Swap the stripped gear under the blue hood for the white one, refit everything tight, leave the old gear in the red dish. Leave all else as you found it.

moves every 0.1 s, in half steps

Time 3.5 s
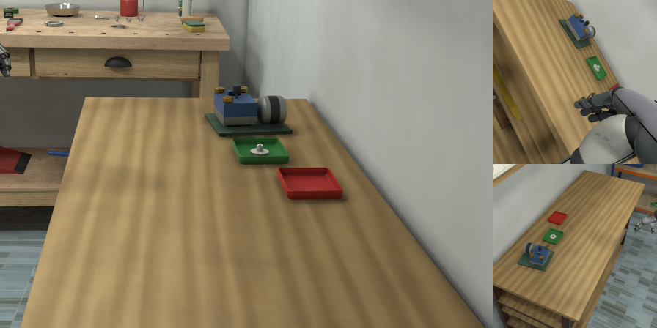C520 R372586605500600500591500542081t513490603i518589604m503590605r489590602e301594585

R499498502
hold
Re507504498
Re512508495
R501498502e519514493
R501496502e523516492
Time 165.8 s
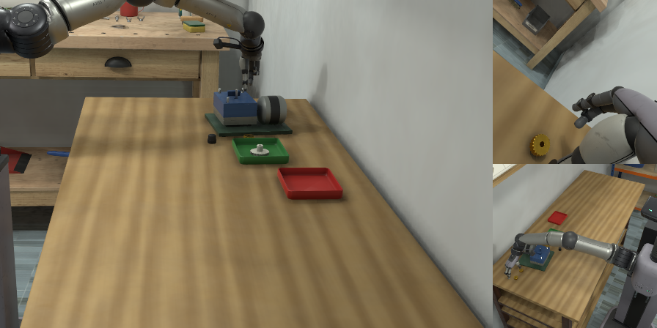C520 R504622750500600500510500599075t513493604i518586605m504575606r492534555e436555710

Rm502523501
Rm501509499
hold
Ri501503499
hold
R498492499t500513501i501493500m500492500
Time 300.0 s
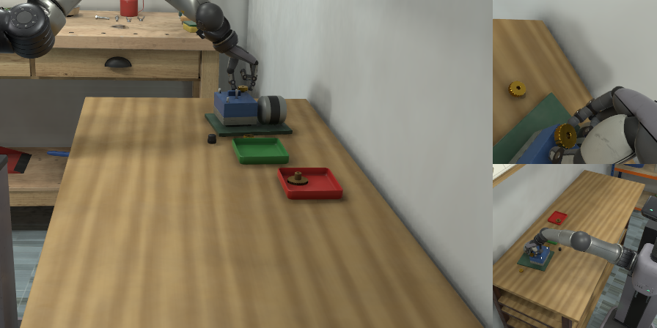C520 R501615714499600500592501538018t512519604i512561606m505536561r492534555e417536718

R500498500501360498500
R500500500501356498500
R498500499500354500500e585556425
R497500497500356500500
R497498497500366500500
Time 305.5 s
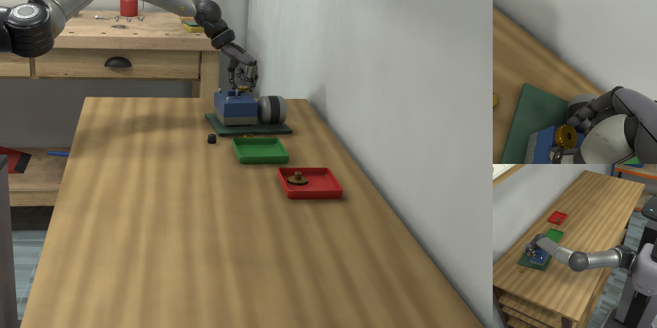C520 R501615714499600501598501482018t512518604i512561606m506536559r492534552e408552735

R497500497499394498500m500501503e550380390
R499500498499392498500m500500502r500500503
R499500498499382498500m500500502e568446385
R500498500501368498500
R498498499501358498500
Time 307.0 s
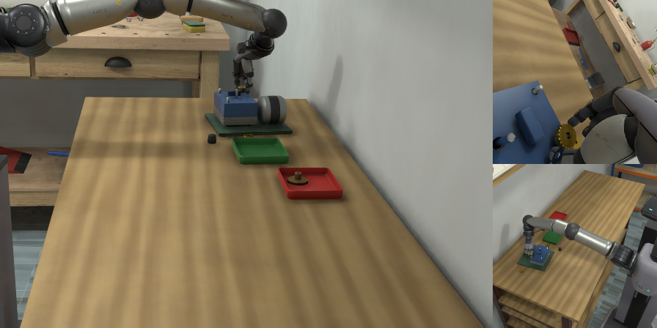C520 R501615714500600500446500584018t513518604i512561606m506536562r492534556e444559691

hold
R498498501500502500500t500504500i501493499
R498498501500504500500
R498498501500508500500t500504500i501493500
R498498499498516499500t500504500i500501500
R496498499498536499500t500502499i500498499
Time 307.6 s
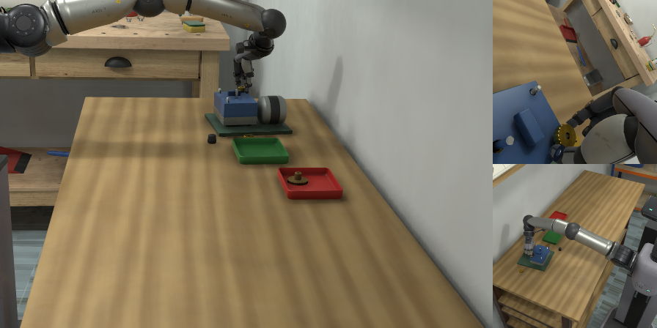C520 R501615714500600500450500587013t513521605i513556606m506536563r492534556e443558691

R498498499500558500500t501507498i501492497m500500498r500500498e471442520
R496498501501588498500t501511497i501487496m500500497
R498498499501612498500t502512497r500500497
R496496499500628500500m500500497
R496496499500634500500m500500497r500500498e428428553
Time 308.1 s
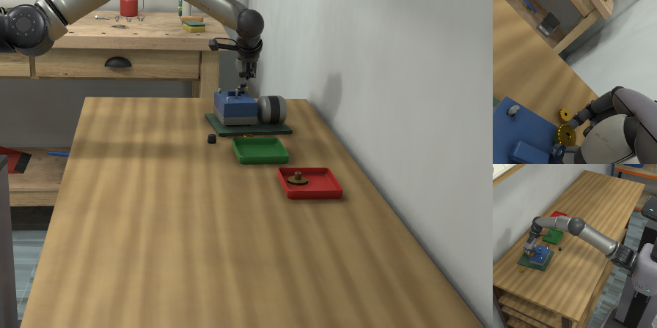C520 R501615714500600501515499599011t512522604i513554604m506536559r492534553e434541697

R496498499500636500500r500500498
R496498499498636499500m500500497r500500498
R496498499498634499500e424492594
R496498499498632499500m500500497r500500498
R496498499498624499500
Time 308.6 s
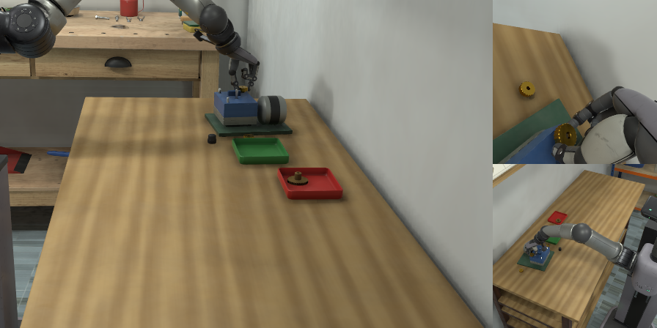C520 R501615714499600500592501538010t512523604i513555605m506536555r492534550e417534715

R498498501499614498500
R498498501499606498500i502488497m500501499r500501498
R498498501501604498500e462646597
R498498499500608500500
R498498499500618500500
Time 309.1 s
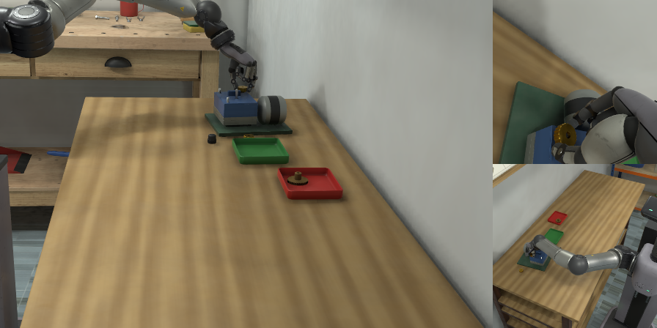C520 R501615714500600500591500458011t512523604i513555605m506537553r492535548e407559738

R498498499500628500500m500501499r499501499
R498498499499634498500e566580476
R498498499498634499500
R498498499498628499500
R498498499500620500500
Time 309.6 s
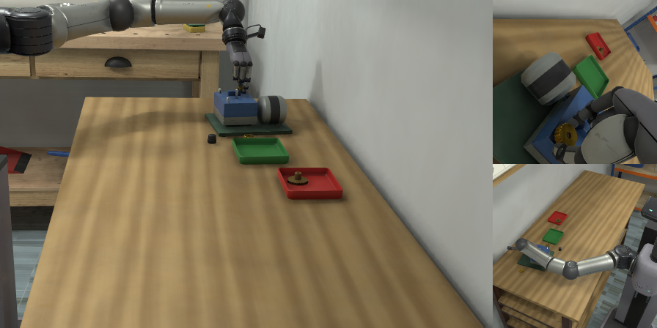C520 R501615714500600499516499401011t512524604i513556605m506538552r491536547e421575733

R498498499501596498500
R496498499502558501500t504509498
hold
hold
hold
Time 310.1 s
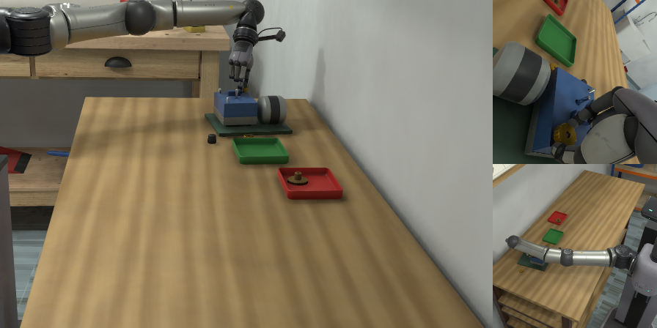C520 R501615714500600499473499404011t513523604i513555605m506538552r491536547e433575721

hold
R498498499500494500500t501506499i501493499
R498498499501484498500t500501500i500499500
R498498501501452498500t500499500i500501500e449510558
R498498499500418500500t500497500i500502500
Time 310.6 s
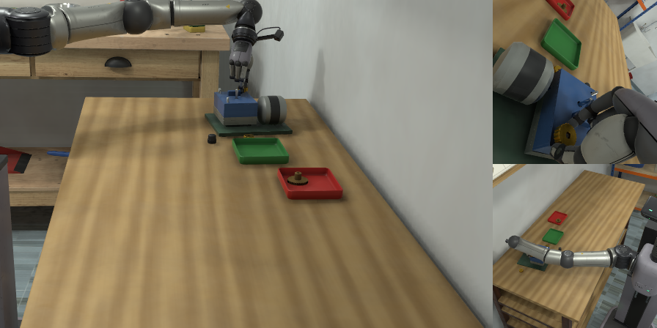C520 R501615714500600500483500401013t513522604i513557606m506538552r491536547e430575725

R498498501500390500500t500497500i500503500
R496498499500372500500e396484573
R496496499500364500500
R497496497499364498500e428432531
R497496497499370498500
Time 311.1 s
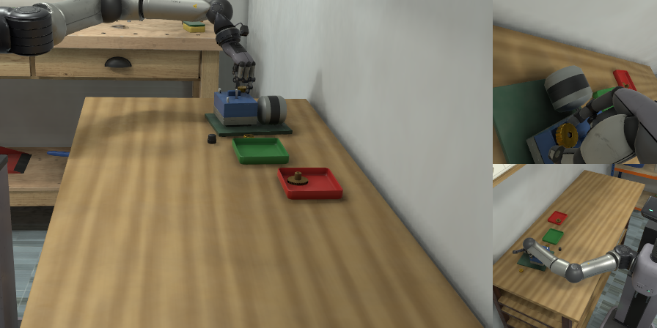C520 R501615714499600501569502428017t513519604i513560606m506538552r491536547e410569739

R497498495497380497500t500499500m500499503r500499503
R497498495497388497500m500499506r501498505e515356436
R497498495499392498500m500498506r501498505
R497498495499394498500i500501500m499499506r500499505e555376381
R499498498498392499500r500500504
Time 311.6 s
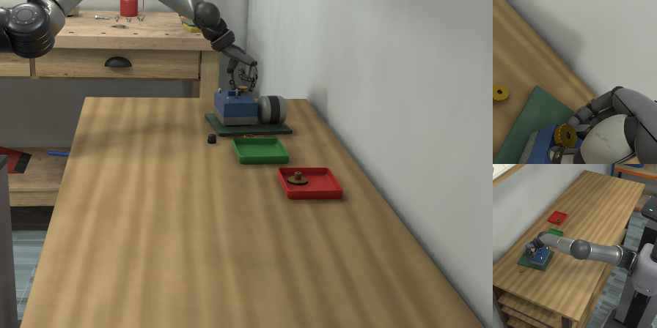C520 R501615714500600500600500505017t513519604i513560606m506536559r492534552e412539725

R498498499498382499500
R500498500500370500500m500500502
R498498499501360498500r500500501e579514405
R498500499501356498500e580548436
R498500499500356500500
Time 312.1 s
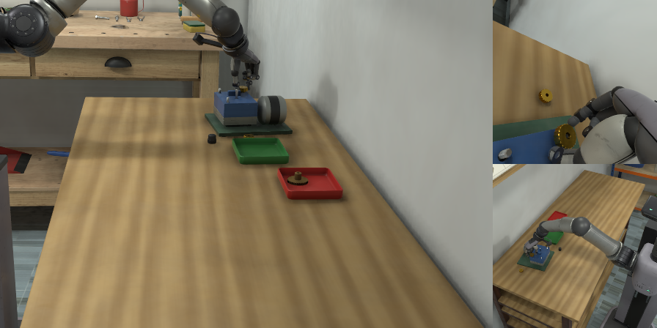C520 R501615714500600500552500586018t513519604i513561606m505536562r492534555e427535702

R496498499500356500500m500501500e579586453
R497498497500366500500t499499500
R497500497500374500500
R497500497499400502500
R497498497499440502500
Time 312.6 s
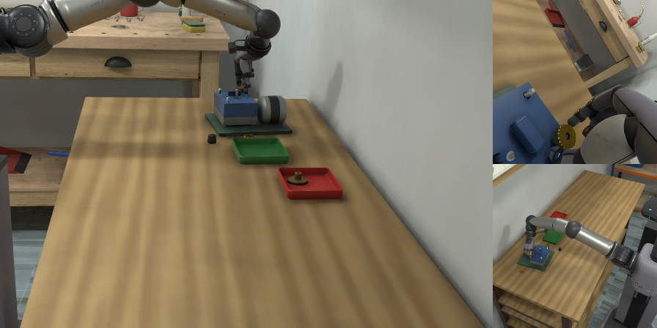C520 R501615714500600500456500590018t513518604i513561606m505537562r492534555e442555692

R497496497500476500500
hold
hold
hold
Rt500504500i500494500
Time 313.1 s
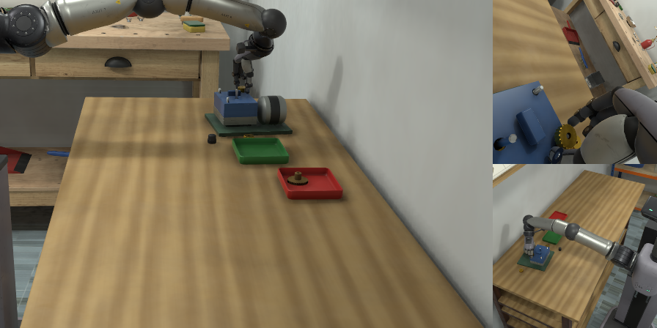C520 R501615713500600500447500585018t513518604i513561606m505537562r492534555e444559691

R498500501500502500500
R498500501500508500500t500504500i500494500
R498498501500516500500t500504500i500498499
R498498499500536500500t500499500i500497499
R498498499500558500500t500504499i501493498r500500499
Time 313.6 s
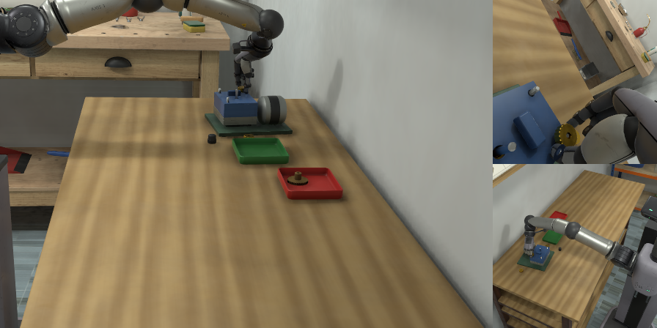C520 R501615714500600500459500591013t513521604i513556605m505537562r492534555e442556692

R498498501500588500500t501509497i502488497m500500497r500500497e456420528
R498498499498614499500t501511497
R498498499498628499500t501509498i501491498
R496496499498634499500t501510498i500491498m500500497r500500498e427428555
R496498499501634498500t502511497i501489497r500500498
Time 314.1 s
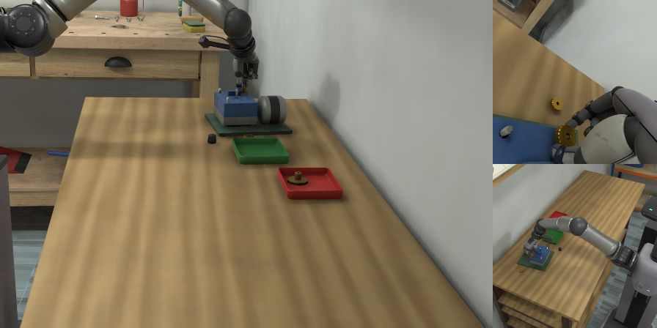C520 R501615714500600500544500590011t512522604i513555605m505537558r492534552e430538700

R497498497499634498500t502513497i501488496m500500497r500500498e424466579
R497498497498634499500m500500497r500500498
R497498497498632499500t502512497r500500498
R498498499500624500500i502487496m500500498r500501498e430558621
R498498499501614498500
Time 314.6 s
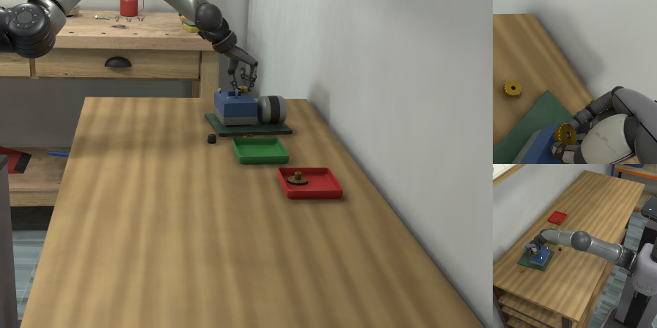C520 R501615714499600500599500512011t513523604i513555605m505537554r492534549e414537721

R498498499499608498500t501510497m500501498r500501498
R498498501498606499500
R498498499500608500500
R498498499500616500500e509636534
R498498499501626498500
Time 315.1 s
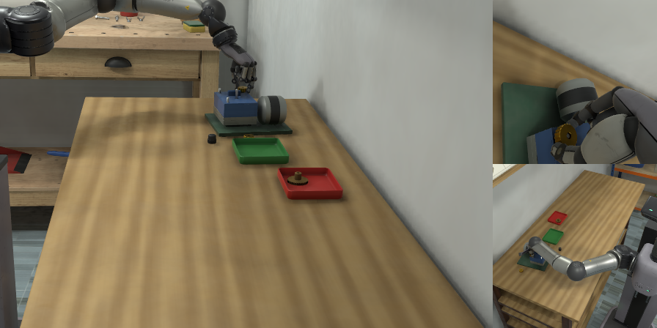C520 R501615714499600500576501435011t513523604i513555605m505538553r492535547e408564740

R496498499499634498500
R496498499499636498500
R496498499500628500500
R498498499500618500500
R496498501500596500500
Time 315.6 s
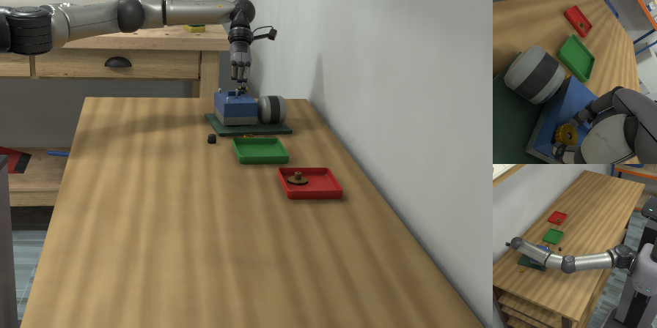C520 R502615714500600500490500400011t513523604i513555605m505538553r492535547e425575729

R496498501500560500500
Rt502509498i502488497r500501500
Rt502505499i501492498
Rt501504499i500493498m500500501
Rt501505499i501491498r500500501
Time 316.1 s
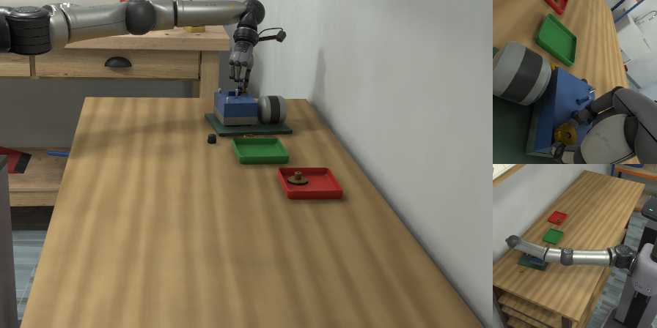C520 R501615714500600499472499404012t514523604i512556605m505538553r492536547e433574720

R498498501500496500500t500503499i501495499
R498498501500492500500t500501500i501499500m500500499r500500499
R498498501501474498500t500499500i500501500m500500499r500500499e473510536
R498498501502442499500t500497500i500502500
R498498501502408499500t500496500i500503500
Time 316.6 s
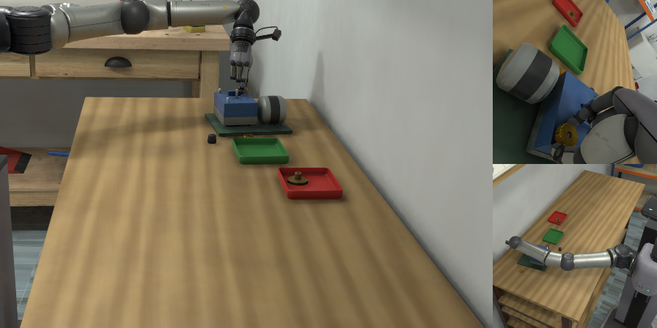C520 R501615714500600501494501400015t513521604i513559606m505538553r492536547e429575726

R496498501500384500500t500498500
R496498499498370499500t500499500e398486569
R497500497498366499500
R497498495497366497500i501500500
R497498495497374497500
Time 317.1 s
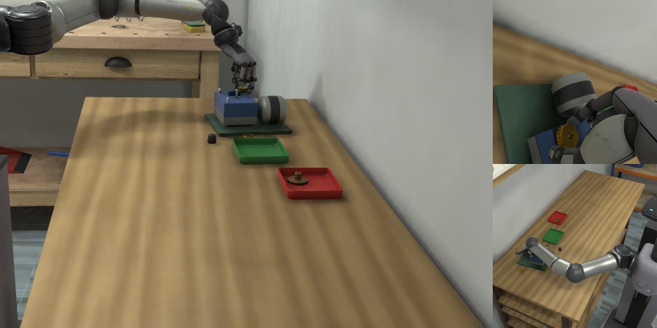C520 R501615714499600501579501439017t513519604i513560606m505538552r492536547e409568740

R497498495497384497500e494368463
R497498495499392498500i500501499m500499504r500499504
R497498495498394499500t499499500m500500505e541360398
R497498497498394499500i499501500m500500505r500499504
R497498497498386499500m500500505r500499505e566414370
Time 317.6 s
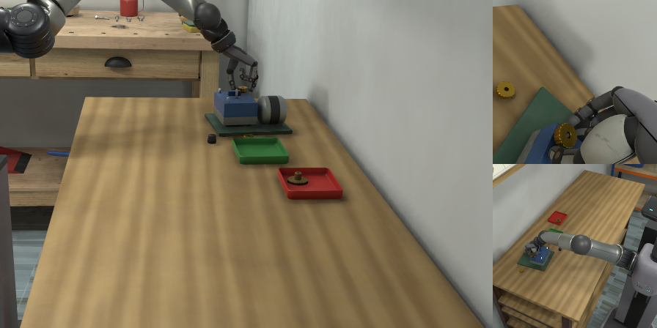C520 R501615714499600500599501516018t513519604i513561605m505537558r492535551e413539724

R498498499500374500500i499500500m500500504
R500498500501366498500m500499504r500499503
R500500500501362498500m500500502r500500502e579520411
R498500499501362498500e577552444
R498498499500362500500m500500501
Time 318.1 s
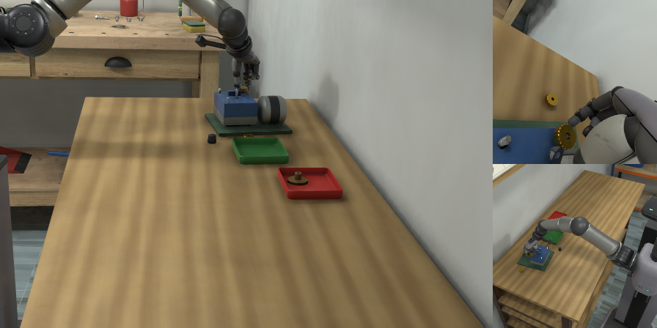C520 R501615714500600500538500592018t513519604i512561605m505537562r492534555e428536701

R496498499500390500500
R497500495500436500500
R497500495t498498501
hold
hold
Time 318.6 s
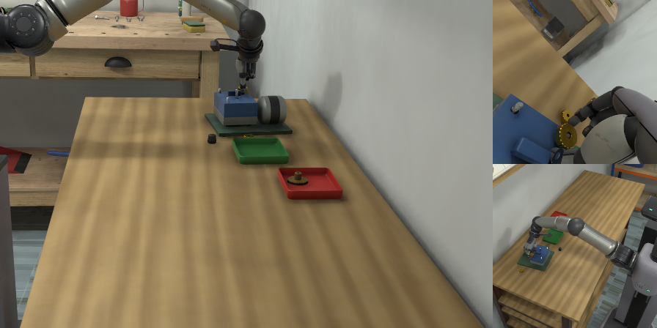C520 R501615714500600500500500600019t512517605i512561605m505537562r492534556e436544696

Rt500501500
Rt500506499i500496500
R498498499500502500500
R498498499500508500500t500505500i500496500e497500510
R498498499500516500500t500503500i500496500
R498498501500536500500t500503500i500496500
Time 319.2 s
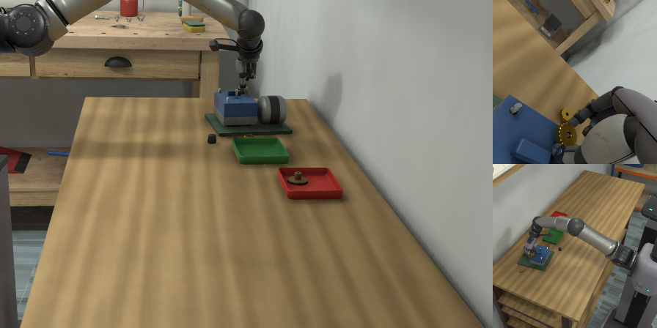C520 R501615713500600500505500600012t512523604i513558605m505537562r492534556e435543697

R498498501500558500500t501502499
R498498501500586500500t501508498i501493498m500500498r500500498
R498498501500608500500t503513496i502488496m500500497e440458553
R498498501498622499500t503513496r500500497
R496498499498626499500t503515496i502488497m500500497
